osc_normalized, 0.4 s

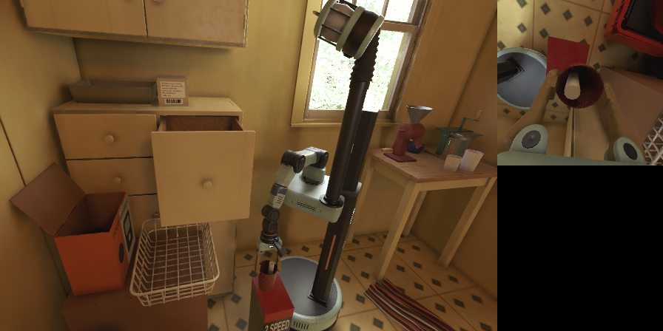R 77 364 604, -14 16 -98, 73 68 1, 67. Camera -163 990 1326, 45 -79 -41, -85 -52 6

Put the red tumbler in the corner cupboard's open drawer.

[-0.003, -0.005, 0.620, 0.000, 0.000, 0.000, -0.28]
